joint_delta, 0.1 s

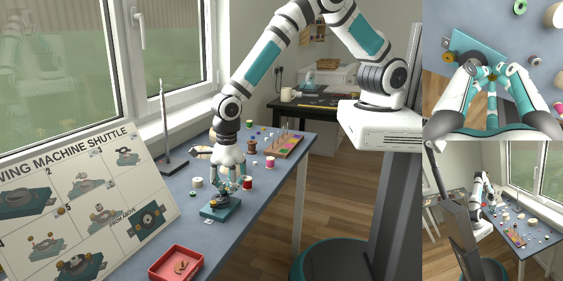R joints -32 41 98 1 41 166, 531 298 53, 0 1 -100, -70 -72 0, 16, tips 0 -16 146, 14 -8 146, 10 12 146, -11 12 146, -16 -3 146. Torso joints 637. Base. Camera 403 1086 506, 20 -91 -35, -98 -20 -3

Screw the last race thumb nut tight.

R500498501500501499514t500492500i509500500m504507501r496506500l493496500 B500500500
